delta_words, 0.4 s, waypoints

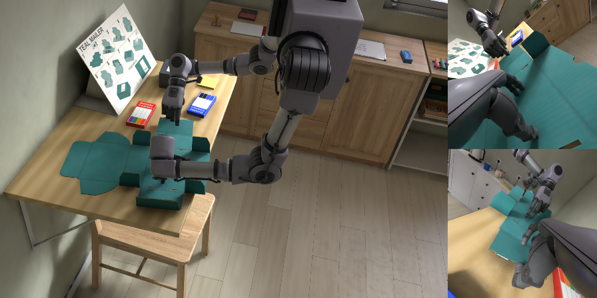R -72 1130 1434, 1 99 -15, -13 -15 -98, 20, tips 15 21 109, 23 69 110, 5 43 74, -11 40 66, -27 38 59. L -92 1137 1174, -8 100 1, -2 1 -100, 80, tips 14 1 124, 25 -96 125, 5 -91 125, -11 -41 64, -27 -38 58. Base. Camera 2133, 6 66 75, 100 -10 0

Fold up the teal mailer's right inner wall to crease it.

R up 33 near 26 tipaway 0 close 15t501505499i499500500m500500500r500500500l500499500 L right 3 down 8 near 3 tipaway 0 close 2t500498500i500504500m500498500r500500499l500500500 B500500500
